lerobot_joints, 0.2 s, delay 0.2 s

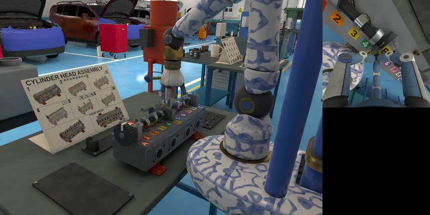R joints 5 -3 4 133 0 51 73, 350 -5 180, 0 0 -100, 28 -96 0, 8, tips 0 -12 132, 11 5 133, -10 7 133. Torso joints 511. Base. Camera -86 712 507, 52 -77 -37, -82 -57 2
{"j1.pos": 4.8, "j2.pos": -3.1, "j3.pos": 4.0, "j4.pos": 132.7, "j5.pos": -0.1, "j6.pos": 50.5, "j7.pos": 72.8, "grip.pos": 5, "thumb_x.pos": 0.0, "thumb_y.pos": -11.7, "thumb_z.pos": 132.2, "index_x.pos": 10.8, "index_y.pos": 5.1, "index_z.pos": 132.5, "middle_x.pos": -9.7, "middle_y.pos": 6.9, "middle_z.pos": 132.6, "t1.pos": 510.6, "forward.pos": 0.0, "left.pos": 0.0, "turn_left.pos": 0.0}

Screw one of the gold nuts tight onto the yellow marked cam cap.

{"j1.pos": 4.8, "j2.pos": -4.2, "j3.pos": 4.0, "j4.pos": 131.7, "j5.pos": 0.0, "j6.pos": 52.6, "j7.pos": 73.0, "grip.pos": 12, "thumb_x.pos": 0.0, "thumb_y.pos": -18.2, "thumb_z.pos": 132.1, "index_x.pos": 16.0, "index_y.pos": 8.6, "index_z.pos": 132.6, "middle_x.pos": -15.1, "middle_y.pos": 9.9, "middle_z.pos": 132.4, "t1.pos": 510.7, "forward.pos": 0.0, "left.pos": 0.0, "turn_left.pos": 0.0}
